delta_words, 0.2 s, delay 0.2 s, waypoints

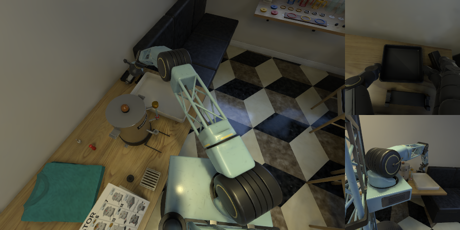R -337 901 890, -52 82 23, 35 -4 94, 105, tips 0 -66 176, 30 100 174, 0 62 179, -30 106 171. Base. Camera 926, 0 86 51, 100 0 0

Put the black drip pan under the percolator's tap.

R right 10 up 80 near 10 tipaway 0 close 15t500513500i500496501m500482500r500491505 B500500500
